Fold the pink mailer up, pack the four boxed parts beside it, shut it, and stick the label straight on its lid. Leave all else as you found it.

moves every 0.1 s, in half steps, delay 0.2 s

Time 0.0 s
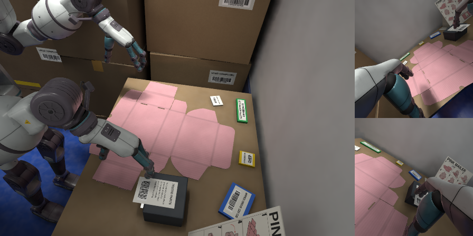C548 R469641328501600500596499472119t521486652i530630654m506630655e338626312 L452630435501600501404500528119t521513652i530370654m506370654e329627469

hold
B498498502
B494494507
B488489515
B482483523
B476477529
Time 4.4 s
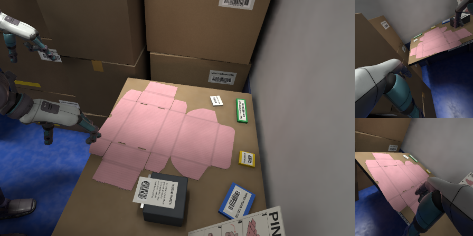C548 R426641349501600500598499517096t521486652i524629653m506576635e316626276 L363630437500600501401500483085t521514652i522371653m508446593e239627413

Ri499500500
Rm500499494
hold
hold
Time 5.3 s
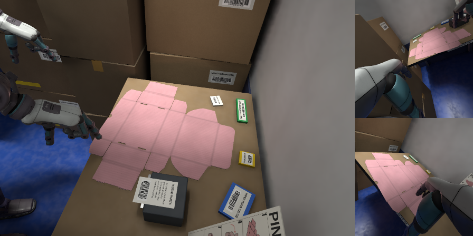C548 R430641348502600500598498521080t522488652i522623654m508555593e319625275 L368631436501600502401502487080t521512652i522377654m508446593e241626421

R598506480498480493500t500510500i500490500 L618520477507528493500t500490500i500510500
R597506479498478493500t500510500i500490500 L619522475505528494500t500490500i500510500
R594504479498478493500t500510500i500490495 L618522477504528493500t500490500i500511494e596498524
R594504482498480493500t500510500i501490489 L618522477505530491500t500490500i501511489e595494520
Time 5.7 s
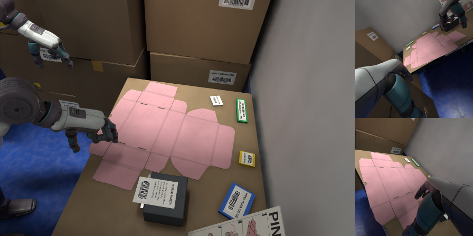C548 R449643345506600497594496535060t522501653i522608655m508555593e333620272 L392636431505600506400504507060t522499653i522392654m508446593e260627429

R594506482498480493500t500509498i502491485 L618522477505530491500t500491498i502509484e593490519
R595508481498478493500t500510492i502492486 L618522477507528493500t501490492i503508487
R595510481500478492500t502511484i502491492 L618522477507528493500t502489485i502508493
R591518482501480493500t502510483i501491497 L619522475505528491500t502490483i502509498
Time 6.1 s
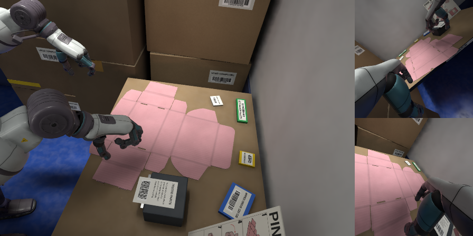C548 R469644341510599496587493549040t522514650i524594638m508555593e347611270 L417640427510599510404507528039t522486650i524407637m508446593e281625434

R578540484500482494500t501509488i500497499 L618522477505528491500t501491488i500503499
R563558487500486494500t500509495i500497500 L614520478505528491500t500491495i500503500e596472503
R536562492500492494500t500505500i500499500 L594516482504524493500t500495500i500501500e581476497
R515552498t500501502i501494498m500500498 L567512485503518494500t500499502i501506498m500500499
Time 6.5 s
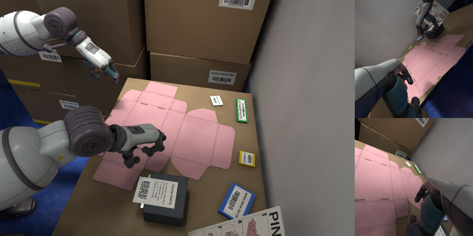C548 R486652337514599496580491560023t524527633i525587635m508555593e359604271 L442645422516598512412509547023t524473634i525414635m508446593e302619437

R501528501t500499500i500499500m500499500 L535504491t500500499i500501500m501500500
Rt500503499i500500501m500500501 L511498497t500497498m500500501
Rt501506497i501496499m500500499 L500498500500500497500t501494497i501504499m500500499
R497502500t501512496i502488496m500500496 Lt501488496i502511495m500500496
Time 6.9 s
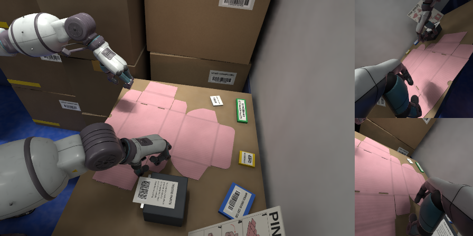C548 R489658337516599497579489561019t524529634i525584635m508554593e359604273 L451647420519597512417510554018t524470633i526417635m509446593e310616436

Rt500501500i500501500m500500501 L500502500t500499501i500499501m500500501
Rm500500502 Lm500500502
R501500501 Lt499505502
R501500501 L501500499
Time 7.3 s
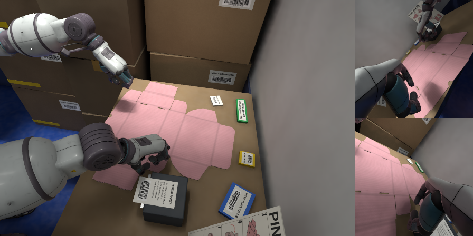C548 R488659337516599497579489561013t524534633i526581634m508554592e359604273 L451647420520597512417510554012t525465633i526419635m509446592e310617436

Li500499500
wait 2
R501498499 L501498501
R503496500
Re505510494 L501496501e502510504
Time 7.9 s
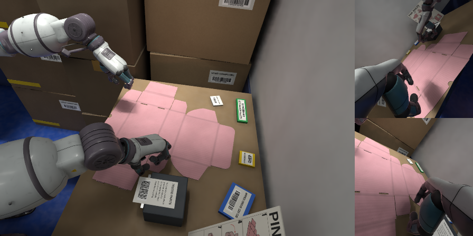C548 R489659337516599497579489561016t524533633i526583635m508554593e359604273 L452647420520597512417511554016t524467633i526416636m509446593e310616436

R500498500e505520488 Le503518505
Re504530487 Le505526507
Re508530488 Le509528508
R504490501e509534490 L503490500e512532508
